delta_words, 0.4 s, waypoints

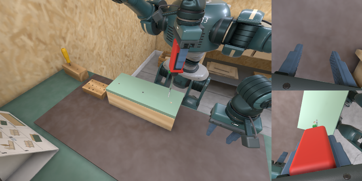R 139 239 391, -2 100 2, 2 -2 100, 42. L 272 421 211, 0 100 0, -87 0 48, 51. Base. Camera 1429, -1 70 72, 100 2 0

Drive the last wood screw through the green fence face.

R right 12 down 4 near 8 tipaway 0 close 10 L away 1 B500500500
